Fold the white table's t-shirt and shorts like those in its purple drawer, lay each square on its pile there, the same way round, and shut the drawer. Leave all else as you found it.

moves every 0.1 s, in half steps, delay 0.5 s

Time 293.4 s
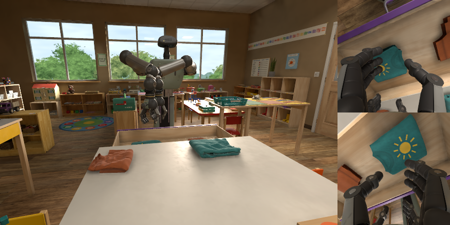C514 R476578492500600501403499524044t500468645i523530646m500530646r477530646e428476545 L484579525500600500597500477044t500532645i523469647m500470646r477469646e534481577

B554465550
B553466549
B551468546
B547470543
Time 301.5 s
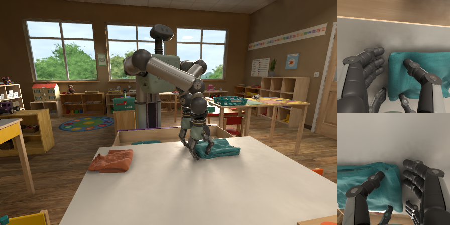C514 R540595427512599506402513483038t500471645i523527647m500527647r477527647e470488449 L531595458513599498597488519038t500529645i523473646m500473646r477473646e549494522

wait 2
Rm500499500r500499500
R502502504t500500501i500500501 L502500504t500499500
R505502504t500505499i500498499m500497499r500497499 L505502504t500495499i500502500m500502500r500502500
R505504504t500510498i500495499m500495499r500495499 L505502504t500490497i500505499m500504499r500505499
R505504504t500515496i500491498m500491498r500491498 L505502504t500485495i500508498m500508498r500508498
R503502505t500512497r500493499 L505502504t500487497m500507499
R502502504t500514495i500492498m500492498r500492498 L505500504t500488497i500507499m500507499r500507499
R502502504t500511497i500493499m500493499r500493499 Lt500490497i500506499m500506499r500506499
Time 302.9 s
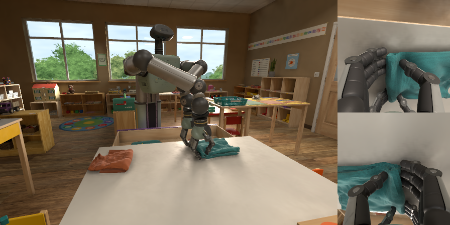C514 R542595427511599506402512482020t500482642i523519645m500519645r477519645e471489450 L533595458513599498597488519020t500517642i523480645m500480645r477480645e550494523

Ri500496500m500494499 L505502504t500494498r500504500
R503504503t500507498i500496499r500495499 L505502504t500493498i500504500m500507499r500505500
R505504504i500496499m500493498 L505502504r500505499
R505504504t500507498i500496499 L506502505t500493498m500508499r500505499
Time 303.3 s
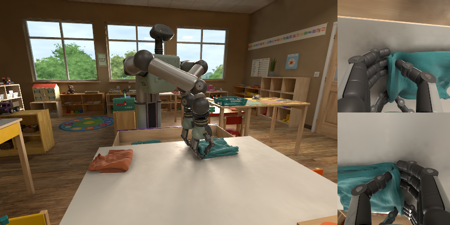C514 R542596427511599507402512482009t500489640i523514644m500515645r477514644e472489450 L533595459512599498598488519009t500510640i523486644m500484645r477486644e551494523

R505504504t500507498m500492498r500496499 L507502504t500493498i500503499m500508498r500505499
R506504502i500496499 L507502504i500504499r500505499
R507504504t500507497r500496499 L509502505t500492497m500509497r500506498
Rm500491498r500495499
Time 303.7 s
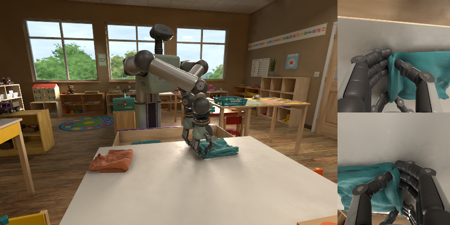C514 R543596428511599506402512482007t500490641i523512645m500515645r477512644e473489450 L534595459512599498598488519007t500509641i523489644m500485645r477487645e551494523

R505502504t500508497 L505504504t500491496i500503499
hold
Ri500496499
R500504503m500490497 L502502504
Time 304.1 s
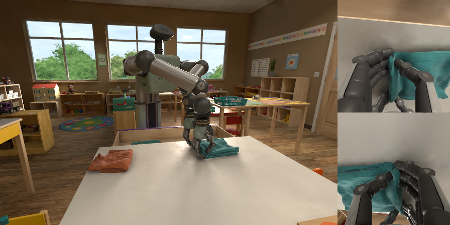C514 R544596428511599506402512482006t500491641i523510644m500515646r477511644e474489451 L535595459512599498598488519006t500508641i523491644m500485646r477488645e552494523

Rr500495499
Ri500496499
Rt500509497
hold
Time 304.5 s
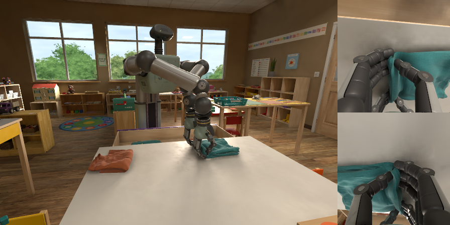C514 R544595428511599506402512482006t500491642i523509645m500515646r477510645e475489451 L536595459512599497598488519005t500508641i523491644m500485646r477489645e552494523

Rm500490497
Rt500509496i500496499m500489497
Rr500494499
Rt500510496r500494498
R503502503i500495498 L503500503
R503496503 L505494504501498498500
R505488504m500488496 L506484505500498500500
R507478504500498503500r500494498 L508476506499500502500
R512466505500498506500t500511495 L512468508497500503500i500503499m500509497
R516458506500500506500 L515462507496500505500
R516454506500500506500 L518456507496500507500
R518452507501500508500i500496499 L518452507496502507500
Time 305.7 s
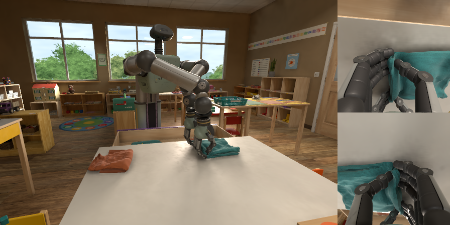C514 R545595428511599507402512482006t500491642i523508645m500515647r477509645e475489451 L536594459513599498597488519005t500508641i523491644m500485646r477489645e553493523

R522448505501500508500m500488496 L520450507496502507500
R523450507501500508500 L523452507496500507500
R522452505501500508500r500494498 L523454507496500507500
R520456507499500507500i500496498 L520456507496500507500
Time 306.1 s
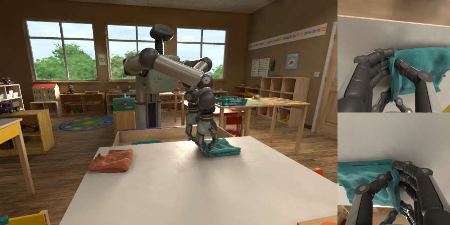C514 R548587429507599507402508482005t500491642i523507645m500514647r477508645e480485454 L539586460509599496598492519005t500508641i523492644m500485646r477490645e560488526

R513468506500500506500 L515468507
R505484504
R499496504500500500500 L500496503
Lr500505499
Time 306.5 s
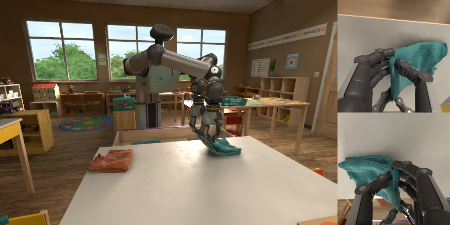C514 R553576429501600508402502481005t500491642i523507645m500514647r477508645e489480460 L544575460504600493598498519005t500508641i523492644m500485646r477490645e569482531

hold
R497498503 Lm500510497
hold
hold
